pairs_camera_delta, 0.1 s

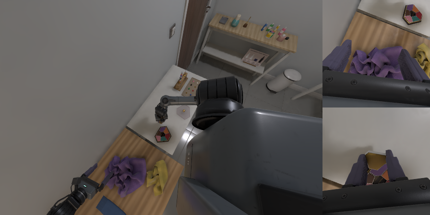R 0 110 930, 0 42 91, 98 -19 9, 38. L -327 353 603, 27 -30 92, 93 31 -18, 94. Base. Camera 961, 0 -42 -91

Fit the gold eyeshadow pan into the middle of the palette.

R: position x=+2 y=+24 z=-11 rotation rx=+0.0 ry=-7.6 rz=-16.3 grip=-5 | L: position x=+0 y=+0 z=+0 | base forward=+0 left=+0 turn_left=+0.0
